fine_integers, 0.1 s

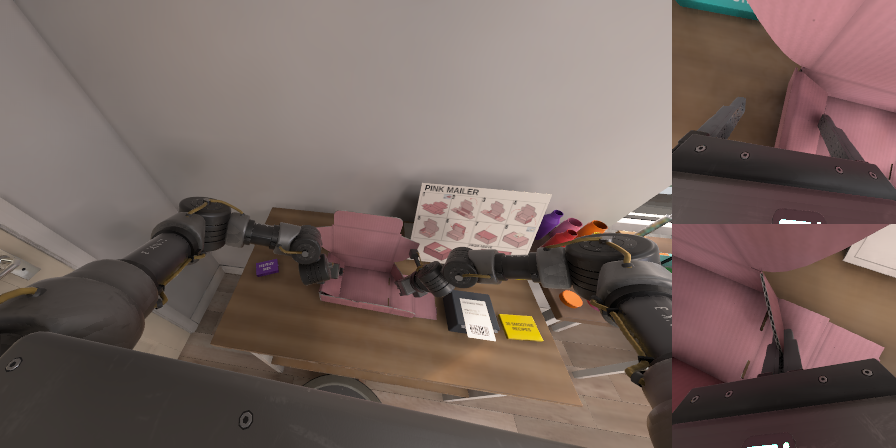R 511 -154 21, 32 25 -91, 56 -83 -3, 2. L 508 116 57, 50 0 -86, 0 -100 0, 100. Base. Camera 126 13 768, 64 11 -76, 17 -99 0
51120,-15425,2147,-28048,-8573,-5875,246,50782,11632,5748,30305,43,8168,10048,0,0,0

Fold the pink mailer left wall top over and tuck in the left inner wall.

51096,-15437,1949,-28029,-8559,-5842,42,50863,11578,5581,30362,61,8154,10024,5,0,-2
